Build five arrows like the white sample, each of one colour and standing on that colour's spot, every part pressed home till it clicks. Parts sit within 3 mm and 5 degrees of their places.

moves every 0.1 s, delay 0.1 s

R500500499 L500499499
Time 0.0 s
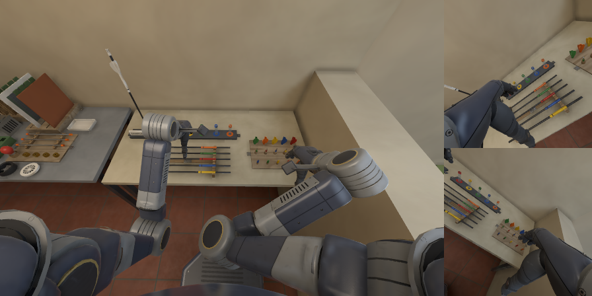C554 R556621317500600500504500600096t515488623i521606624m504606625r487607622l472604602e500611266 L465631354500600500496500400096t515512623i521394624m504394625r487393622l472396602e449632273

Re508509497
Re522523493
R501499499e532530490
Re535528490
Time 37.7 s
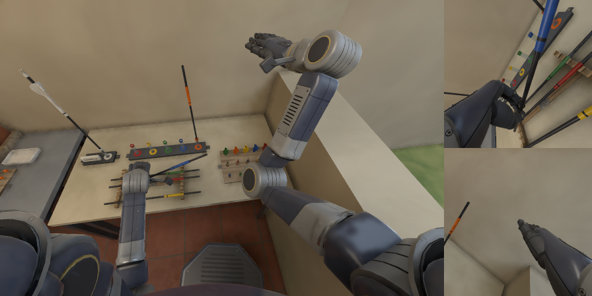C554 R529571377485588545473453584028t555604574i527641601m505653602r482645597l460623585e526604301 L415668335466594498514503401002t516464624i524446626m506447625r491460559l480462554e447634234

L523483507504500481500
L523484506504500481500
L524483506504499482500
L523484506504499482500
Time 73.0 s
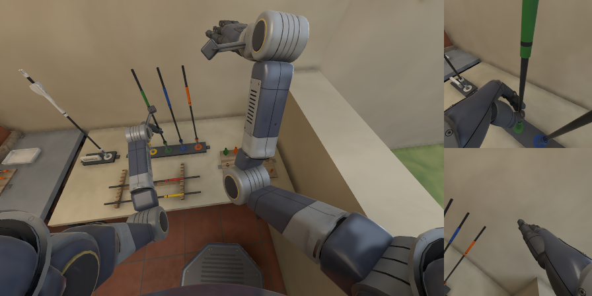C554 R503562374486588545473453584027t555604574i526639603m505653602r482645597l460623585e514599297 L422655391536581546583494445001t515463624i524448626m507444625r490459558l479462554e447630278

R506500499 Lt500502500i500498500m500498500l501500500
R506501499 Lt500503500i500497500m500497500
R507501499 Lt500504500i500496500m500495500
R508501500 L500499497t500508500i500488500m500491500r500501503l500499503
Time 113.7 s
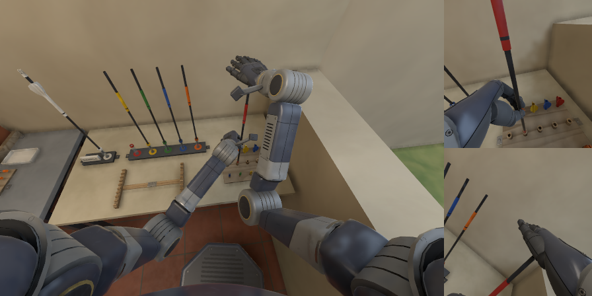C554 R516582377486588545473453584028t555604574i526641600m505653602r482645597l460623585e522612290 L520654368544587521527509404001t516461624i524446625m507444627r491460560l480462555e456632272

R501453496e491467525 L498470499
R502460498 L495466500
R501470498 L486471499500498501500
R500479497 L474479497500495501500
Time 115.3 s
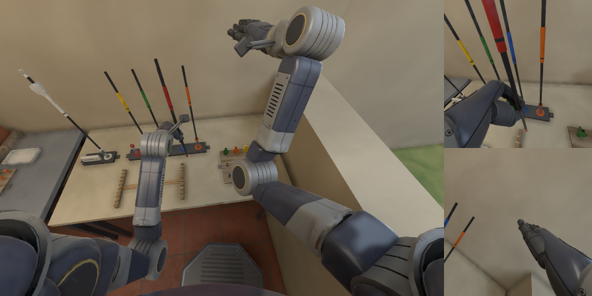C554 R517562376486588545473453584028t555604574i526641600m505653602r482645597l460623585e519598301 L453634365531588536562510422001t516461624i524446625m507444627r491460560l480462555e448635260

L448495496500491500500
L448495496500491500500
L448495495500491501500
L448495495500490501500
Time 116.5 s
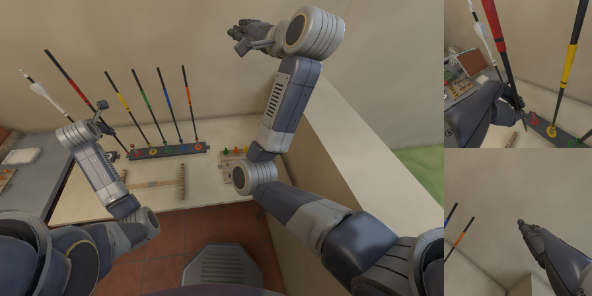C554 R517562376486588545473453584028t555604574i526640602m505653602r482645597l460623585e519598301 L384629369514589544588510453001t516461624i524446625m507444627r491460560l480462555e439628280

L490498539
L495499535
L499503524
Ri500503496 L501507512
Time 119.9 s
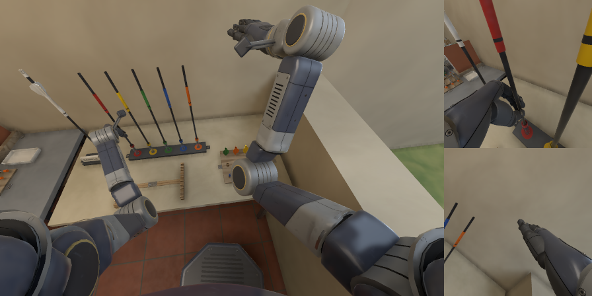C554 R517562376486588545473453584028t555604574i526641601m505653602r482645597l460623585e519598301 L381655385512589545588512454001t516461625i524446625m507444627r491460560l479462554e438627283

Lt500502500i500498500m500498500l501500500
Lt500503500i500497500m500497500l501500500
L500498497t500504500i500496500m500496500
L496498490t500509500i500490500m500491499r500500502l500500502
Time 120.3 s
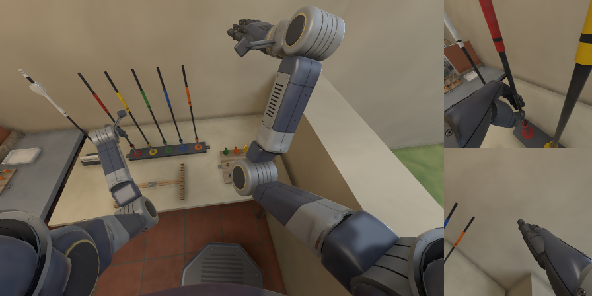C554 R517562376486588545473453584028t555604574i526641601m505653602r482645597l460623585e519598301 L381655385512589545588512454006t516463625i524443625m507441627r491460560l479462555e438627283

L492499480i500492500m500493499
L495499466l500499504
L501498455m499499500r500500502
L512498451
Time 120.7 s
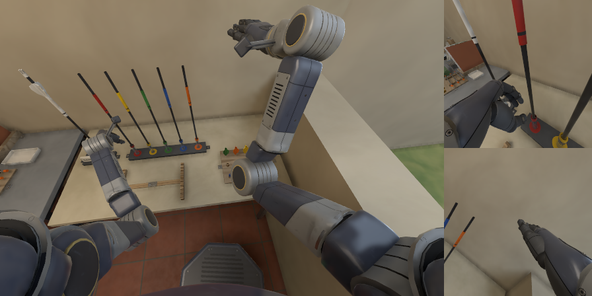C554 R517562376486588545473453584028t555604574i526641600m505653602r482645597l460623585e519598301 L379655374511589545588512454022t516471625i524435625m507434626r491460562l479462558e439630277

L522497452m500501500r499500502
L532495458r499500502l500500501
L541494465
L547494471r500500502
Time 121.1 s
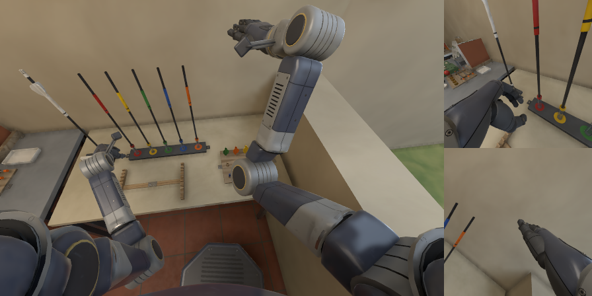C554 R517562376486588545473453584028t555604574i526641600m505653602r482645597l460623585e519598301 L391653353511589545588512454022t516472625i524434625m507435626r490460564l479461560e447636253

L549494475
L550493477
L551493477
L551494477
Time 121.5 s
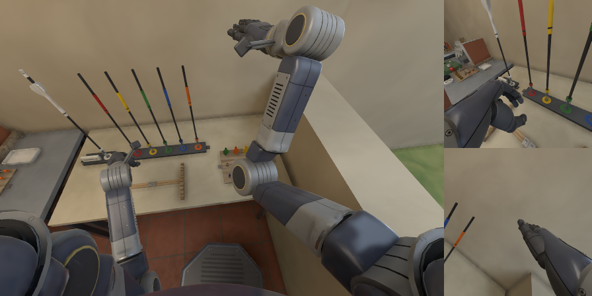C554 R517562376486588545473453584028t555604574i526641600m505653602r482645597l460623585e519598301 L410651344511589545588512454022t516472625i524434625m507435626r490460566l479461560e449635239

L551494477
L551493477
L550493478e495493479
L546494479e494494485
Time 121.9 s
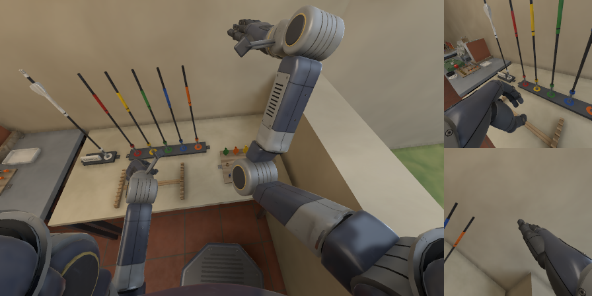C554 R517562376486588545473453584028t555604574i526641600m505653602r482645597l460623585e519598301 L431648334511589545588512454022t516472625i524434625m507435626r490460566l479461560e447631224

L541495481
L532496485
L522497490
L512498495
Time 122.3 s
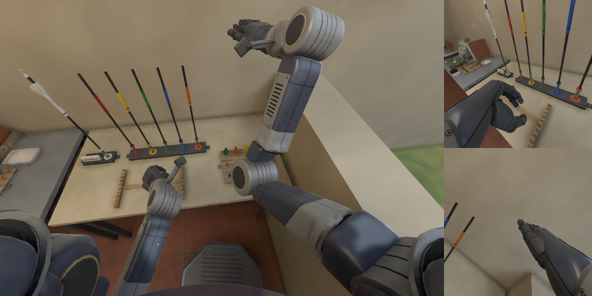C554 R517562376486588545473453584028t555604574i526641600m505653602r482645597l460623585e519598302 L448646326511589545588512454022t516472625i524434625m507435626r490460566l479461560e443629219

hold
hold
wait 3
Ri500500499 L500500499
hold
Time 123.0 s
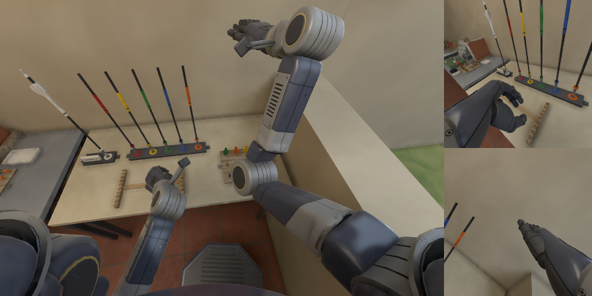C554 R517562376486588545473453584028t555604574i526641600m505653602r482645597l460623585e519598301 L449646326512589545588512454022t516472625i524434625m507435626r490460566l479461560e443629219

Ri500500499
Ri501504495 L500500499
hold
Ri500504496
Rt511492504i500498501m500498502r500498502
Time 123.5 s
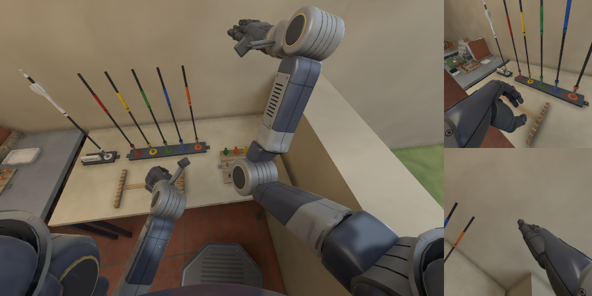C554 R517562376486588545473453584028t555604574i527640602m505653602r482645597l460623585e519598301 L449646326512589545588512454022t516472625i524434625m507435626r490460566l479461560e443629219

Rt523467520i499486512m501487511r501479516l501493507
Rt514437538i498474520m501470519r504427519l506457519
Rt480414545i498472519m502464519r507401485l515424501
Rt442413531i498481511m501467512r506422455l517428472
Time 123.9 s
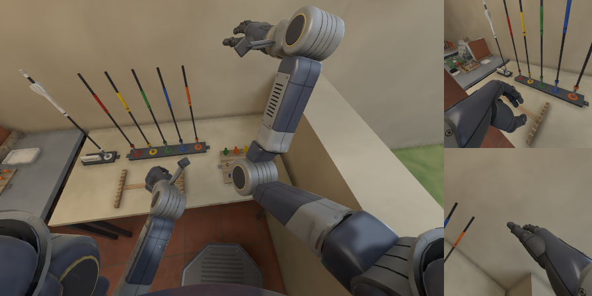C554 R517562376486588545473453584043t576576593i526628612m505640613r484619615l462611595e519598301 L449646326512589545588512454022t516472625i524434625m507435626r490460566l479461560e443629219

Rt445441513i499487506r504465453l507457460
Rt465469499l505488472
Rt487489497r500499493l504499491
Rt495496499m500499500r500500495l502500495
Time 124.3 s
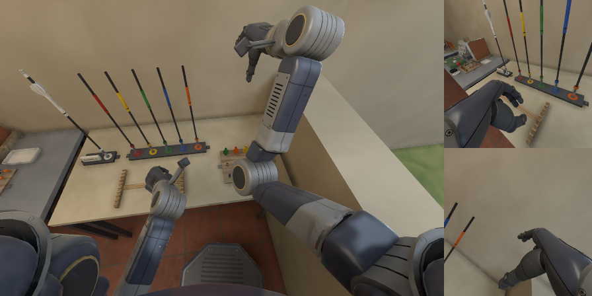C554 R517562376486588545473453584096t520491624i524606624m506607625r490540571l477538565e519598301 L449646326512589545588512454022t516472625i524434625m507435626r490460566l479461560e443629219

Rl502501496 B502506500
Rr500500498l501501497 B506516499
B510528499
L496501501500500499500 B513538498
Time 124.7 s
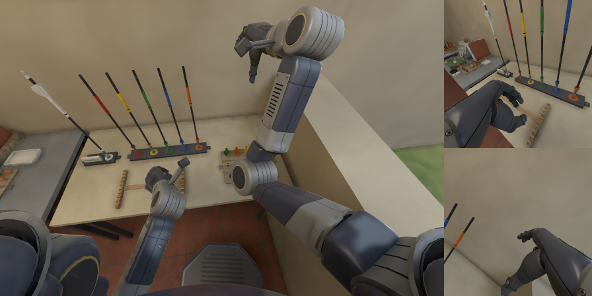C554 R516562376486588545474452584096t515487623i524606624m506607625r490540566l479539560e515598303 L448645326511589545588512454022t516472625i524434625m507435626r490460566l479461560e439629221

B516546498
B519553498
B521558498
L500500499 B521560497
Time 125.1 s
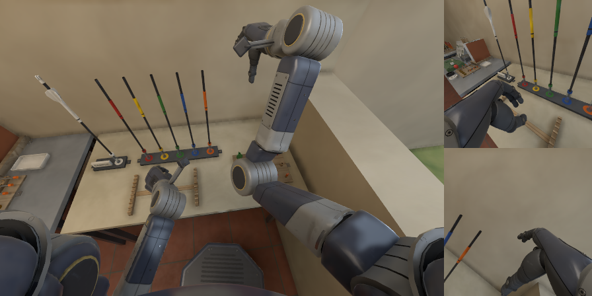C554 R517562376486588545473453584096t515488623i524606624m506607625r490540566l479539560e515598303 L449646326512589545588512454022t516472625i524434625m507435626r490460566l479461560e440629221

B521560497
B521558497
B519554498
B517548498
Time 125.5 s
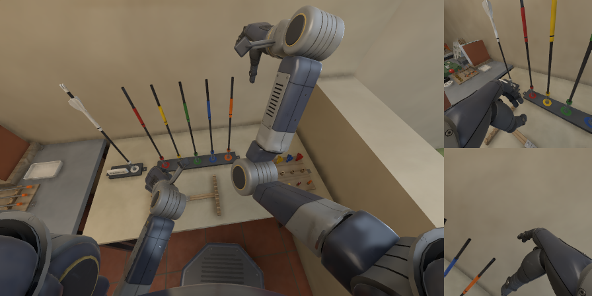C554 R517562376486588545473453584096t515488623i524606624m506607625r490540566l479539560e517598302 L449646326512589545588511454022t516472625i524434625m507435626r490460566l479461560e441629220

B514541498
B511531499
R504499498 B507520499
B503509500
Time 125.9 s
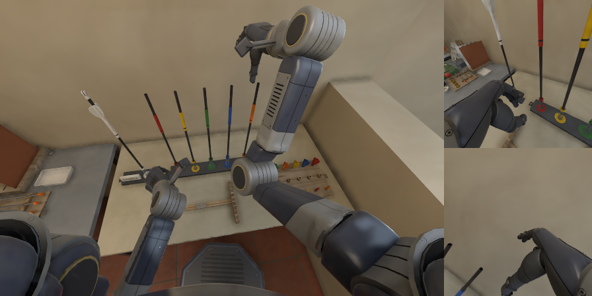C554 R517562376487588545473453584096t515488623i524606624m506607625r490540566l479539560e520598301 L450646326512589545588511454022t516472625i524434625m507435626r490460566l479461560e445629218

hold
hold
hold
hold
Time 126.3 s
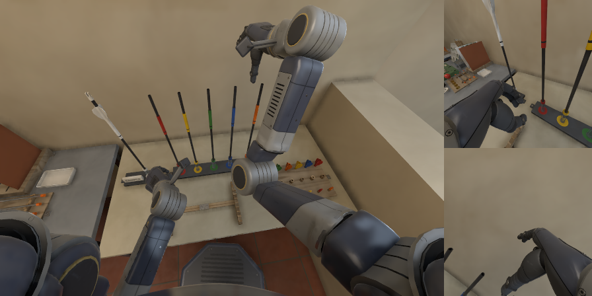C554 R517562376486588545474453584096t515488623i524606624m506607625r490540566l479539560e518598302 L449646326512589545588512454022t516472625i524434625m507435626r490460566l479461560e443629219

hold
hold
hold
hold
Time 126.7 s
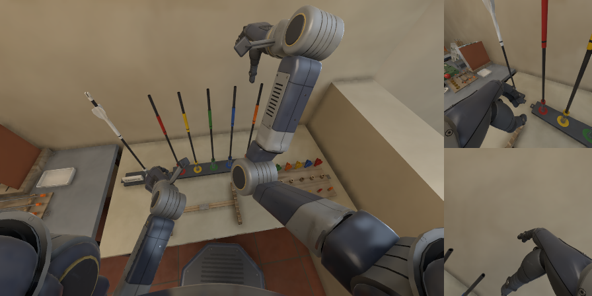C554 R517562376486588545473453584096t515488623i524606624m506607625r490540566l479539560e519598301 L449646326512589545588511454022t516472625i524434625m507435626r490460566l479461560e444629219

hold
R508507498499500500500t500505501i500497501m500497500
R516515498498501500500t500513501i500489501m500489500
R525523497497501499500t500515501i500489501m500488500
